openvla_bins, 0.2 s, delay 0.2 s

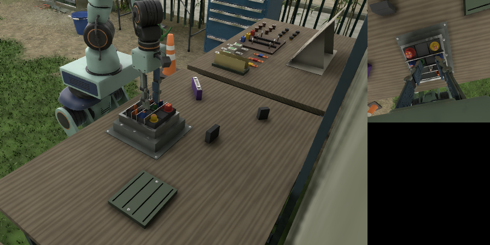R -109 -77 945, -4 80 60, -56 48 -67, 39. Base. Camera 660, 5 -80 -60

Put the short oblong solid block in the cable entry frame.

163 123 136 127 136 134 100 128 128 128
